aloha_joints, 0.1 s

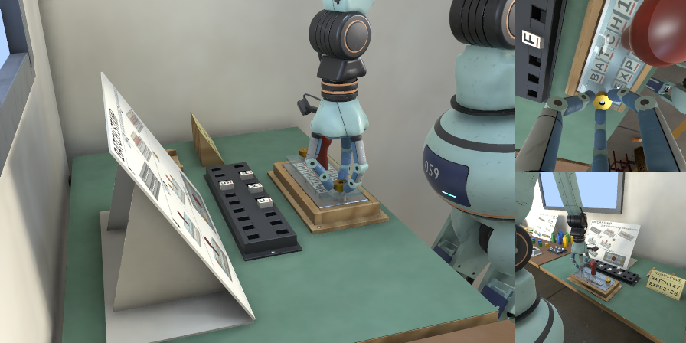R joints -12 18 134 -5 21 -152, 325 72 889, 0 0 -100, -98 20 0, 23, tips 0 -17 147, 19 10 147, -17 10 146. Torso joints 283. Base. Camera 741 941 1307, -27 -88 -38, -95 32 -5
[-0.209, 0.321, 2.332, -0.084, 0.360, -2.652, 0.16, 0.000, -0.017, 0.147, 0.019, 0.010, 0.147, -0.017, 0.010, 0.146, 0.283, 0.000, 0.000, 0.000]

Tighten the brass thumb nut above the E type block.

[-0.204, 0.321, 2.332, -0.060, 0.362, -2.217, 0.04, 0.000, -0.006, 0.141, -0.001, 0.000, 0.137, -0.001, 0.001, 0.138, 0.283, 0.000, 0.000, 0.000]
